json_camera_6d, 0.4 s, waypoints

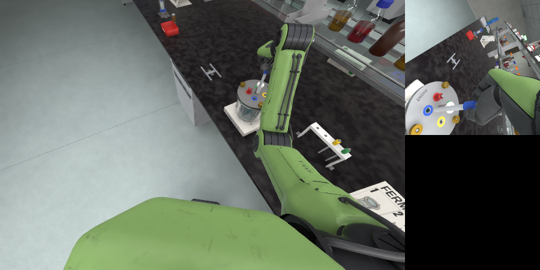R 260 -266 607, 40 29 87, -38 -81 45, 6, tips 15 33 124, 16 62 125, 6 45 62, -10 42 56. Base. Camera 1589, 0 -49 -87
{"arm": {"position": [0.260, -0.266, 0.607], "rotation": [-0.836, 0.505, 0.215, -0.376, -0.812, 0.447], "gripper": 0.006, "thumb": [0.015, 0.033, 0.124], "index": [0.016, 0.062, 0.125], "middle": [0.006, 0.045, 0.062], "ring": [-0.010, 0.042, 0.056]}, "base": [0.000, 0.000, 0.000]}

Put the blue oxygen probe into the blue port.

{"arm": {"position": [0.259, -0.218, 0.691], "rotation": [-0.836, 0.502, 0.221, -0.376, -0.819, 0.433], "gripper": 0.000, "thumb": [0.017, 0.049, 0.119], "index": [0.018, 0.046, 0.119], "middle": [0.006, 0.045, 0.062], "ring": [-0.010, 0.043, 0.056]}, "base": [0.000, 0.000, 0.000]}
